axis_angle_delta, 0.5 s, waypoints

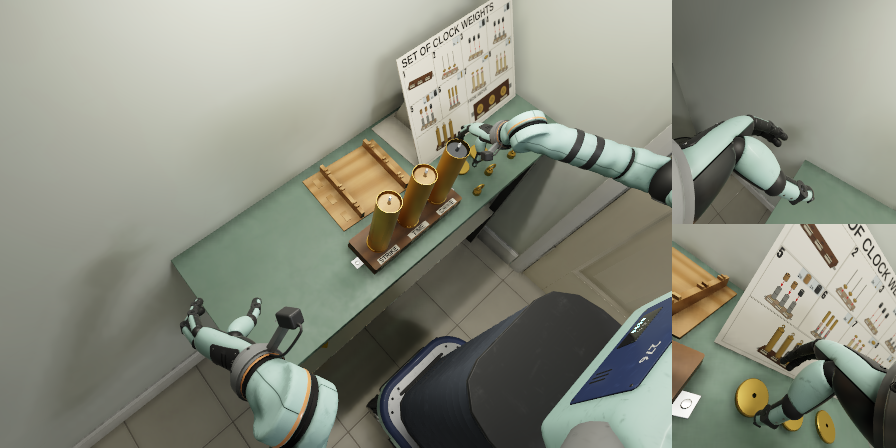R 512 -336 68, 4 6 -100, 94 -33 2, 67, tips 12 0 105, 20 79 106, 6 78 106. L 469 350 322, 63 -44 -64, -58 -82 0, 66, tips 13 0 105, 20 -79 106, 5 -79 105. Base. Camera 265 337 866, 34 -31 -89, -65 -76 2

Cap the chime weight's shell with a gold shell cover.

right position: -0.4 0.3 -4.2; thumb: 0.0 0.0 0.0; index: 0.0 0.0 0.0; middle: 0.0 -0.2 0.0
left position: 0.0 0.0 0.0; gripper: 6.6; thumb: 0.0 0.0 0.0; index: 0.0 0.0 0.0; middle: 0.0 0.0 0.0
base: 0.0 0.0 0.0
